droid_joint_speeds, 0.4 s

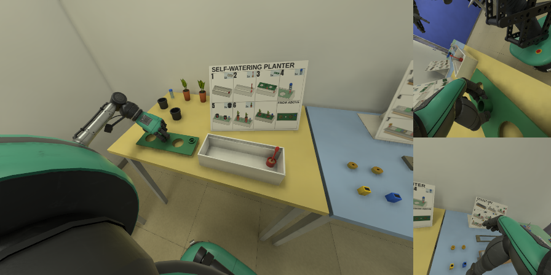R joints 64 71 -19 129 -116 91 -118, 476 -269 354, 29 17 -94, 93 -27 24, 96, tips 15 -12 123, 21 106 124, 4 106 125, -13 107 122, -28 104 102. L joints -9 56 31 89 99 -92 -110, 387 491 42, 34 0 -94, 0 100 0, 22, tips 15 -27 124, 24 -65 125, 4 -64 125, -10 -40 61, -21 -39 55. Torso joints 229. Base. Head 32 38. Camera 134 47 481, 56 42 -71, 53 -84 -8

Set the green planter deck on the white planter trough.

[0.01, -0.01, 0.00, 0.00, 0.00, 0.01, 0.00, 0.00, 0.000, 0.000, 0.000, 0.000, 0.000, 0.000, 0.000, 0.000, 0.000, 0.000, 0.000, 0.000, 0.000, 0.000, 0.000, -0.02, 0.09, 0.10, 0.05, 0.09, -0.06, 0.10, 0.93, 0.000, 0.000, 0.000, -0.001, 0.003, 0.000, 0.000, 0.000, 0.000, 0.000, -0.002, -0.009, -0.001, -0.002, -0.007, -0.001, 0.000, 0.000, 0.000, 0.00, 0.00]
